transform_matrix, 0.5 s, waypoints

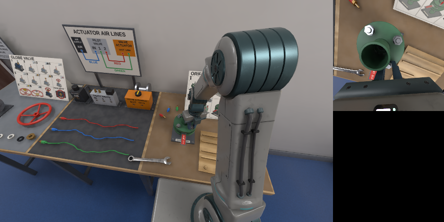R 445 89 130, 0 0 -100, 40 -92 0, 19. Base. Camera 1 161 741, 65 10 -75, 14 -99 0
matrix: 0.916 0.401 0.004 0.445 0.401 -0.916 -0.001 0.089 0.003 0.002 -1.000 0.130; gripper: 0.019
base: 0.000 0.000 0.000

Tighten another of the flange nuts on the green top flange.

matrix: 0.962 0.273 -0.005 0.445 0.273 -0.962 0.005 0.089 -0.003 -0.006 -1.000 0.130; gripper: 0.029
